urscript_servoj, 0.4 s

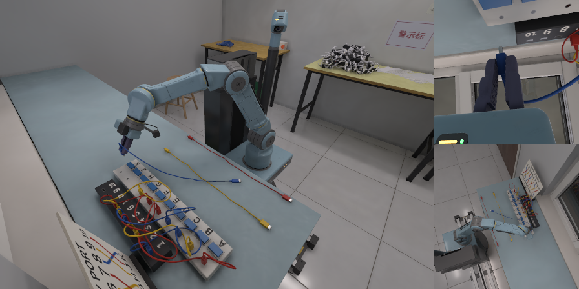R joints 99 27 -19 78 16 54 -57, -132 -613 113, 0 -58 -82, 100 5 -4, 11. Torso joints 176. Base. Camera 478 -782 555, -55 58 -60, 72 70 2
servoj([1.7208, 0.4745, -0.3339, 1.3661, 0.2869, 0.9385, -0.9921])
rq_move(217)
set_torso([0.176])
set_base([0.000, 0.000, 0.0000])

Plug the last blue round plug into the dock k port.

servoj([1.7285, 0.5382, -0.3091, 1.3850, 0.4012, 0.8042, -0.9548])
rq_move(235)
